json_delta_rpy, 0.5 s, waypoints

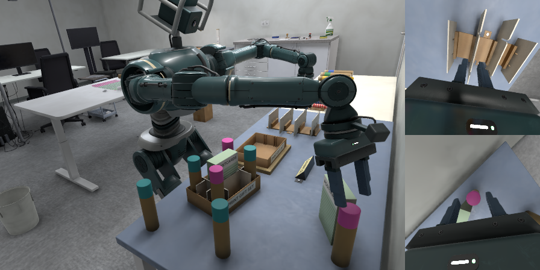R 692 -292 187, 29 -17 -94, -50 -87 0, 59. L 409 405 121, 0 -1 -100, -100 2 0, 24. Base. Camera 708 -789 527, -55 73 -41, 82 57 -8

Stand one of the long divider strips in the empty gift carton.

{"left": {"position": {"x": -3.5, "y": 7.2, "z": -48.5}, "rotation": {"roll": 0.2, "pitch": -0.3, "yaw": 0.8}}, "base": {"forward": -0.1, "left": 0.0, "turn_left": 0.0}}
